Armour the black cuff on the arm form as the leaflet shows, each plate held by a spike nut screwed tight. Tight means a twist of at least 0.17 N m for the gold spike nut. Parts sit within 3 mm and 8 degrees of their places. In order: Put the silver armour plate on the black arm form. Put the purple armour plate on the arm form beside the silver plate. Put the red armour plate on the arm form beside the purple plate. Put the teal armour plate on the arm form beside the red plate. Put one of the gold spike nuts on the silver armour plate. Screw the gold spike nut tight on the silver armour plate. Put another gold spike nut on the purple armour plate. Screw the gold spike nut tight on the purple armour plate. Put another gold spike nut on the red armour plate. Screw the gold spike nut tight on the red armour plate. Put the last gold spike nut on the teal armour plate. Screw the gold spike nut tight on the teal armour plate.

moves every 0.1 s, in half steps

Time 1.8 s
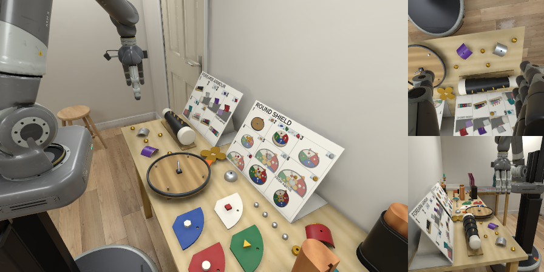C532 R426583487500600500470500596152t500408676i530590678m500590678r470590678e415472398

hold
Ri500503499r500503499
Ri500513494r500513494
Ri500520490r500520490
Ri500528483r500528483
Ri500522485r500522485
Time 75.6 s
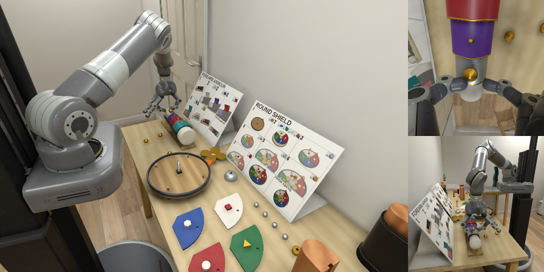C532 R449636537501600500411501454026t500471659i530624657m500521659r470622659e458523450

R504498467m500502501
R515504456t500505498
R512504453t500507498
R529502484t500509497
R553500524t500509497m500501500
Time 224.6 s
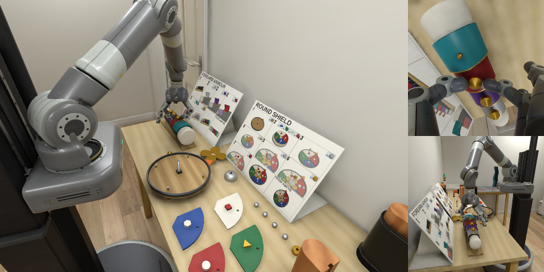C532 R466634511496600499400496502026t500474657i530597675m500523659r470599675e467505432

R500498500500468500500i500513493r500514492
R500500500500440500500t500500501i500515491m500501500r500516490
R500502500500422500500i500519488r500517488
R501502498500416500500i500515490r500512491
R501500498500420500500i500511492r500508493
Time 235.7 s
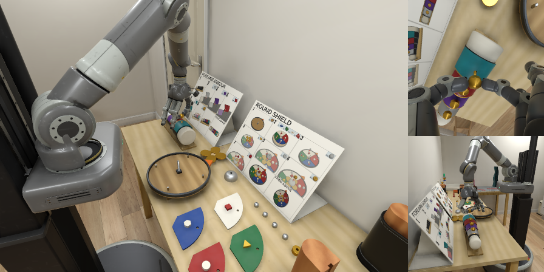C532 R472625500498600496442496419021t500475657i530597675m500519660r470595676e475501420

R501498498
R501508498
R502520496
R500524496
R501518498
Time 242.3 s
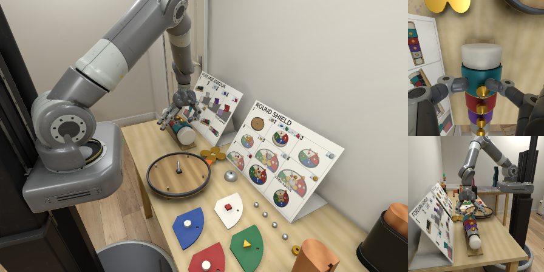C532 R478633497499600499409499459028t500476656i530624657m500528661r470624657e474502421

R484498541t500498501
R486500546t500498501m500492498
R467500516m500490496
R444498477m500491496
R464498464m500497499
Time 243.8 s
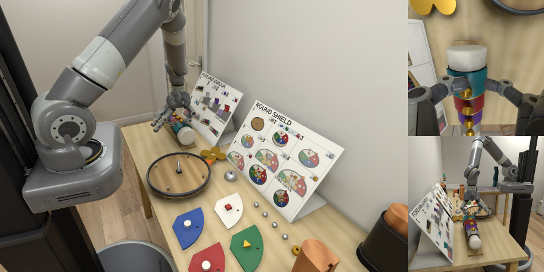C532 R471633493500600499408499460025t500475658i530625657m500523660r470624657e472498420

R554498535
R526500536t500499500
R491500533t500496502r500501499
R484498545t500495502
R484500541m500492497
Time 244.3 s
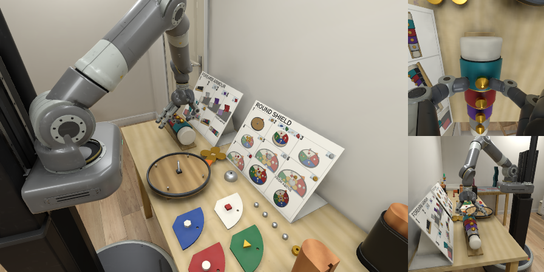C532 R475633502499600499409499459031t500476657i530625657m500531663r470625657e473503424

R461500504m500490496
R444500473m500492496
R472498465m500499499
R507500464m500502501
R516504450t500505498
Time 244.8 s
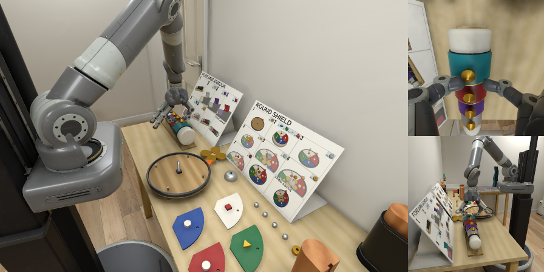C532 R469632500501600500409501458031t500468660i530625656m500522659r470625657e470500423

R515504452t500508497
R535502490500502500500t500510497
R552500526t500508497
R526502534t500503499
R492500532t500499500
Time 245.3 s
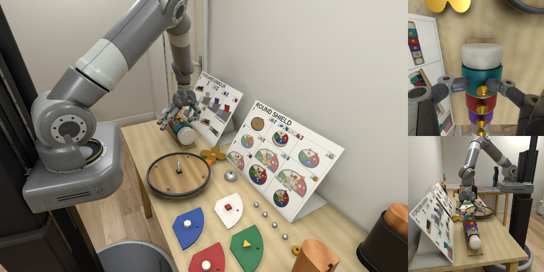C532 R477633497500600499409500459028t500476657i530625656m500527661r470625656e474501422

R485498544t500498501m500495499
R484500541t500498501m500492498
R463500505m500490497
R446500474m500492497
R472498465m500498499
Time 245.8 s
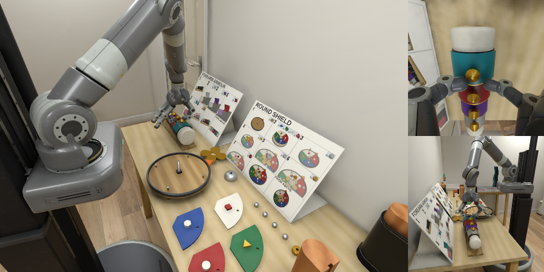C532 R468633502501600500409501459026t500473659i530625656m500522659r470625656e470501425

R506500463m500502500
R513504451t500505498m500503501
R515504452t500508497m500502501
R535502490t500510497
R552500526t500508497
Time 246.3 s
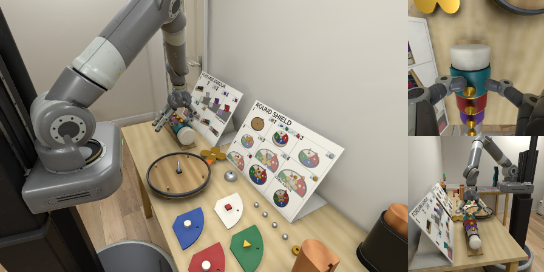C532 R474633495501600500409501459027t500474658i530625656m500524660r470625656e472499420

R526502534t500502499
R492500532t500499500
R485498544t500498501m500495499
R484500541t500498501m500492498
R462500507m500490497
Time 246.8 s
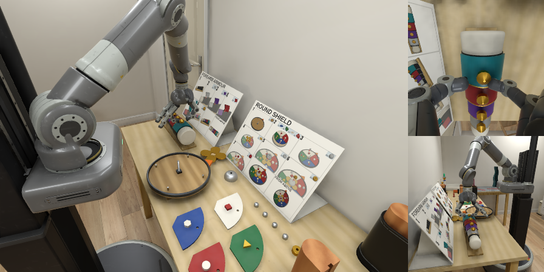C532 R474633504500600499409500459030t500475658i530625656m500528662r470625656e472504426

R446500474m500492497
R472498465m500498499
R506500463m500501500
R513504451t500506498m500502501
R503504449t500508497m500502501
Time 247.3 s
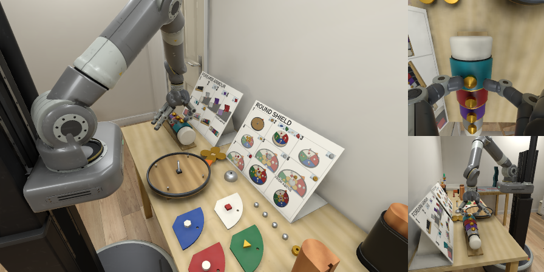C532 R470633498501600500409501458031t500467660i530625656m500522659r470625656e471499422

R493502471t500510496
Rt500510496
hold
Rt500507497
hold
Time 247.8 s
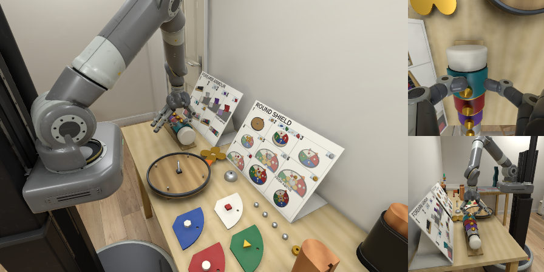C532 R471633493500600500408500460026t500474658i530625656m500523660r470625656e471497420

R518500514
R552500530
R543500537
R505502533t500498501
R485498539t500496502
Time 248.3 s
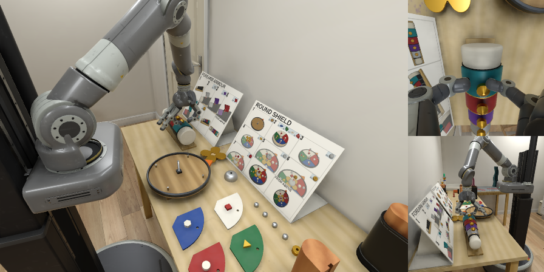C532 R477633498500600499409499459027t500478656i530625656m500529661r470625656e474502422

R486500551m500494498
R472500527m500490497
R447500487t500498501m500490497
R456498467m500496499
R495498467m500501500
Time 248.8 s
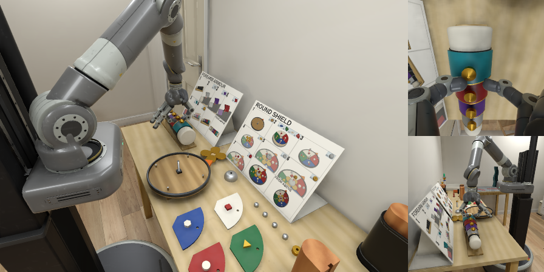C532 R468633502501600500409501459026t500473658i530625656m500522659r470625656e470501425

R513504457
R514504445t500506498
R526504461t500509497
R551502508t500511496
R544502535t500505498
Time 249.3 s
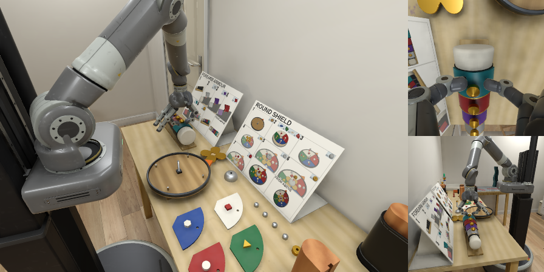C532 R476633496501600500409500459026t500475658i530625656m500523660r470625656e473500421

R505502533t500501500
R485498537t500498501m500497500
R487500549m500494499
R475500526m500491498
R447500485m500490497
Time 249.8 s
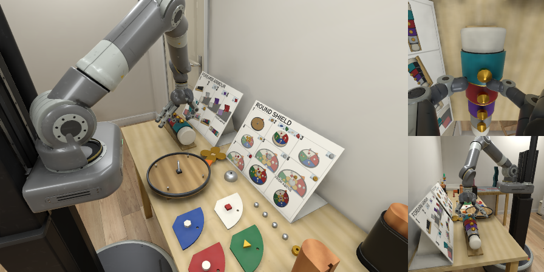C532 R474633504500600500409500459030t500475658i530625656m500528661r470625656e472503426

R456498467m500496499
R495498467m500501500
R513504457
R514502445t500506497
R524500467t500509496
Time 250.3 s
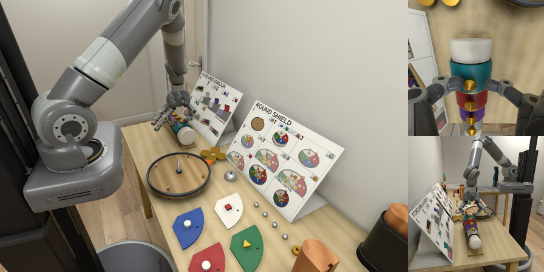C532 R471633495501600500409501459033t500467660i530625656m500523660r470625656e471498421

R551502510t500510496
R544502535t500505499
R506502531t500500501
R478498521499492502500
R471500511498480505500t500498501m500494499
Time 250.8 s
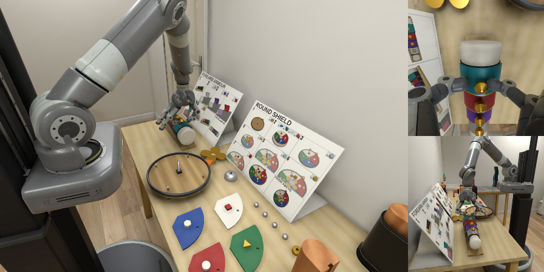C532 R476633498500600499409499458030t500476657i530625656m500529661r470625656e474502423

R482500501498472504500m500493498
R494498495499468502500m500496499
R497498497500466500500m500499500
R500500500500464500500m500501500
R501500498500464500500
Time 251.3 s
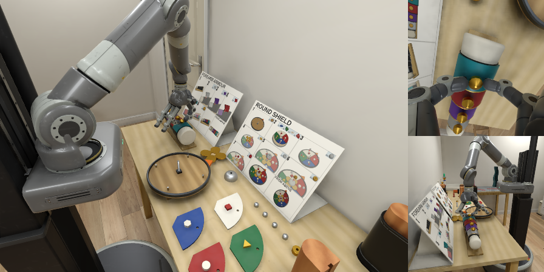C532 R473633499498600497428497431025t500474658i530625656m500523660r470625656e475504423

R501500498500466500500
R500500500500476500500
R499500502500490500500
hold
hold
R500498500
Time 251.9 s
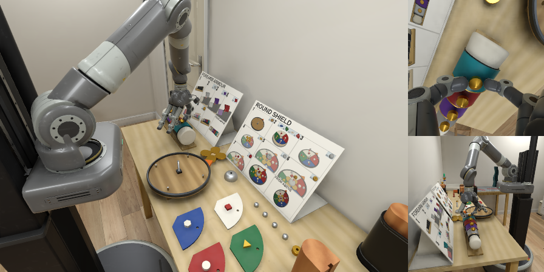C532 R473633499499600497442497419026t500474658i530625656m500523660r470625656e476504422

R498496499
R498496499
hold
hold
Rt500505500m500496500
Rm500495500
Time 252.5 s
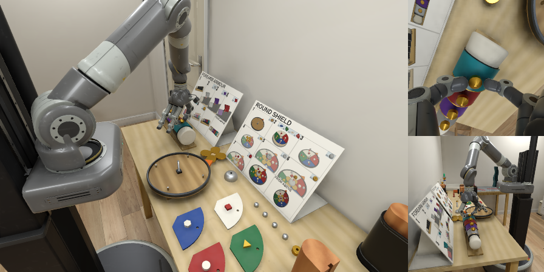C532 R472633499499600497442497419025t500475658i530625656m500523660r470625656e476504422

Rt500502500m500495500
Rt500500499m500499499
Rt500505497i500496503m500492496r500496503
Rt500511494i500493506m500484491r500493506
Rt500514492i500493506m500479488r500493506
Ri500492506r500492506
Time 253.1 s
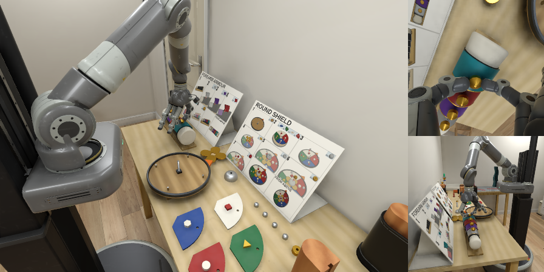C532 R473633499499600497442497419018t500477657i530618662m500518659r470619662e476504422

Rt500514493i500492506m500480489r500492506
Ri500492506r500492506
Ri500492505r500492505
R500500500500502500500i500492505m500479489r500492505
R500502500500508500500i500492505r500492505
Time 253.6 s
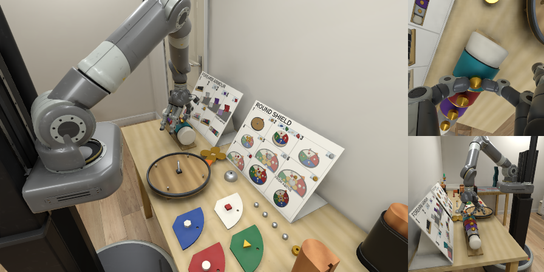C532 R473633499498600497440497420018t500478657i530606670m500519659r470606670e476504422

R500504500500516500500i500492505r500492505
R500508500500528500500i500492504r500492504
R500510500500536500500
R500510500500540500500
R500510500500542500500i500497501r500497501
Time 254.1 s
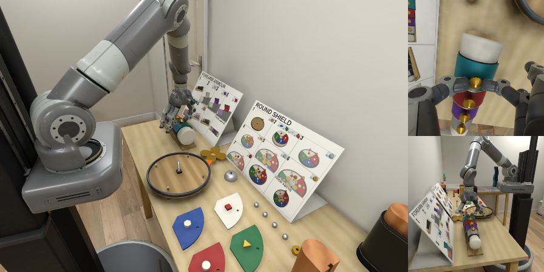C532 R473633499498600498419497441018t500478657i530597675m500519659r470597675e475503423

R500510500500542500500
R500510500500542500500
R500510500500542500500
R500510500500542500500
R500510500500542500500
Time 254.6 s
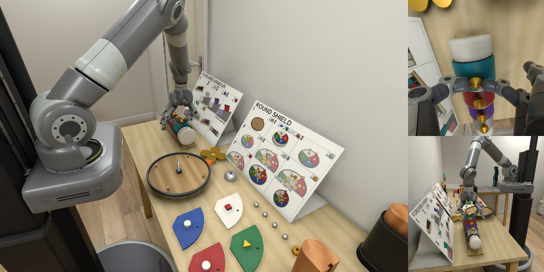C532 R472633499497600499404497472018t500478657i530595676m500519659r470595676e472502424

R501510498500542500500
R500510500500542500500
R500510500500540500500
R500510500500526500500
hold
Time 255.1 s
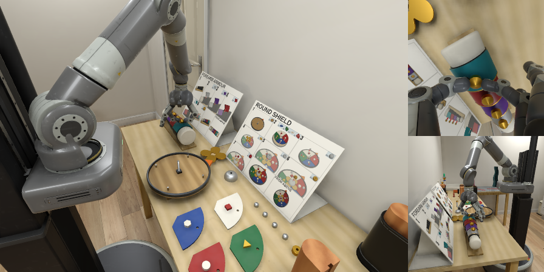C532 R472633500497600500400497505017t500478657i530595676m500519658r470595676e470500424

hold
R499506497t500510496m500484493
R499500497t500503499m500494498
R499500497t500499500m500500501
R499500497t500498500m500502500
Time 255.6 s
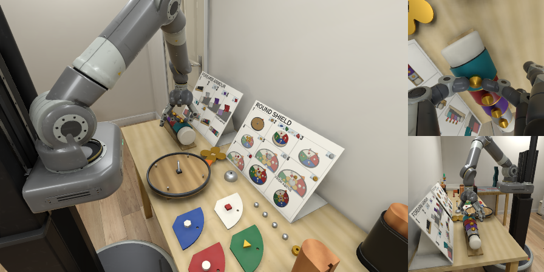C532 R472632500497600500400497506020t500476657i530595676m500520659r470595676e470500424

Rt500497500m500503500
R501500498500502500500t500497500
hold
R500500500t500499499
R500500500500494500500t500499500i500514493m500502500r500514493
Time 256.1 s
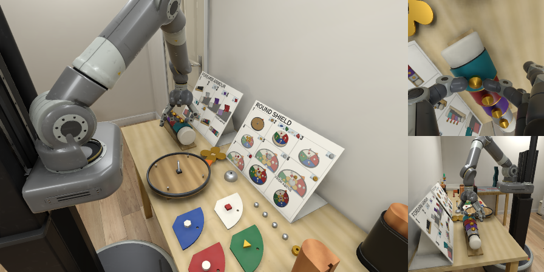C532 R472632499497600500400497507025t500474657i530595676m500522659r470595676e470500424

R500500500500468500500i500517491r500520489
R500500500500440500500i500517490m500502501r500520488
R503500499500422500500i500516489r500515489
R500500500500416500500t500500501i500513490r500511491
R500500500500420500500i500509492m500501500
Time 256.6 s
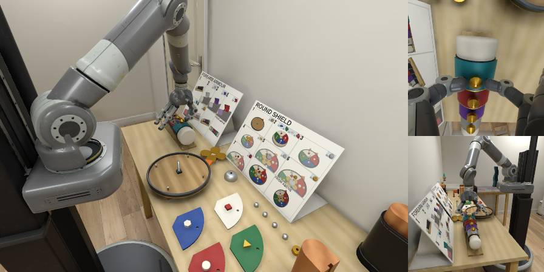C532 R472632499497600498417497445028t500473658i530621660m500524660r470621660e474502423

R500500500500430500500r500504496
R501500498500448500500i500505496r500502498
R500502500500468500500i500505496
R498500499500484500500
Ri500503497
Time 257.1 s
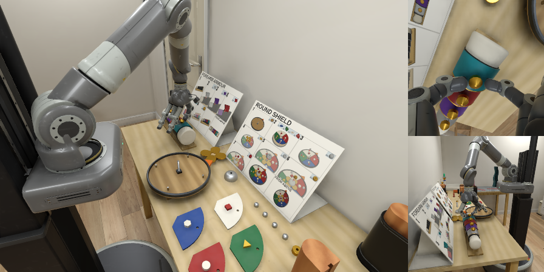C532 R472633499498600497442497419029t500473658i530623658m500525660r470624657e476504422

hold
hold
Rt500504500m500496500
Rt500505500m500495500
Rm500495500
Rt500499500m500495500
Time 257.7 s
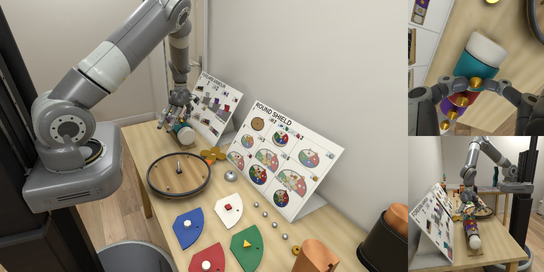C532 R473632499498600497442497419022t500476658i530625657m500521660r470624657e476504422

Rt500501499m500497499
Rt500506496i500495505m500489494r500496503
Rt500512493i500493506m500482489r500494505
Rt500514493i500493506m500480488r500492506
Rt500514493i500492506m500479489r500492506
Ri500492506r500492506
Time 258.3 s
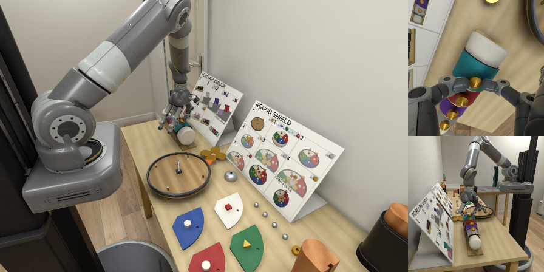C532 R472633499498600497442497419018t500477657i530617663m500518659r470616663e476504422

Ri500492506r500492505
Ri500492505r500492505
Ri500492505r500492505
R500502500500502500500i500493504r500494504
R500504500500508500500i500493504r500494504
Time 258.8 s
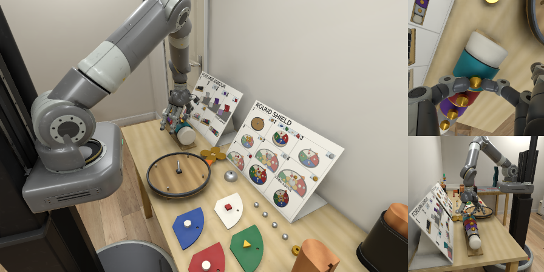C532 R472632499498600497441497419017t500478657i530605672m500518659r470605671e476504422

R502506501500516500500i500494503r500493504
R502510501500528500500i500495502r500493504
R500512500500538500500i500496502r500493503
R500512500500540500500t500513494i500496502
R500512500500540500500
